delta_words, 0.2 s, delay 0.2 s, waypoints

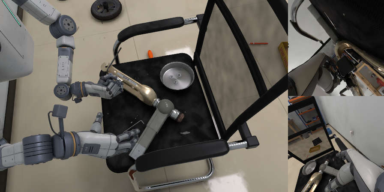R -117 604 249, 26 63 73, 89 13 -44, 96, tips 15 -12 123, 21 106 124, 4 106 125, -13 107 122, -28 104 102. L -148 753 511, 68 -3 73, -72 -18 67, 0, tips 16 -35 106, 19 -54 108, 6 -45 64, -10 -42 58, -21 -42 52. Camera 1312, -6 87 49, 100 7 0

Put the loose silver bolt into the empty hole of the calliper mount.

R right 0 L up 6 tipaway 0t502496498i500504497m500500500r500500500l500500500
